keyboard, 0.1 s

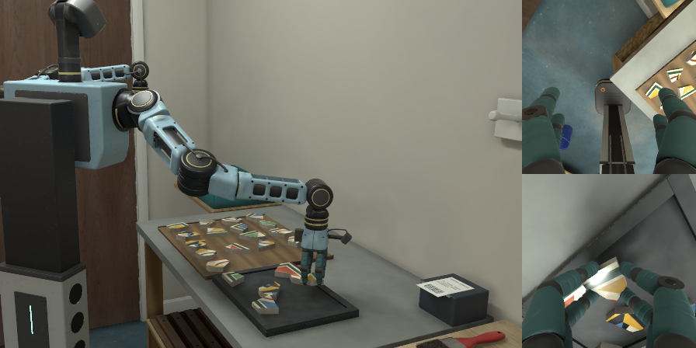R 145 576 1386, -1 100 1, -24 1 -97, 22, tips 19 -19 130, 19 19 130, -19 21 131, -19 -20 131. L -432 308 2073, 0 100 0, 94 0 -34, 112, tips 19 66 131, 19 -66 131, -19 -66 131, -19 66 131. Base. Camera 636, 0 22 98, 100 -2 0

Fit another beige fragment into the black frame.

R> d3 s4 q1 x15
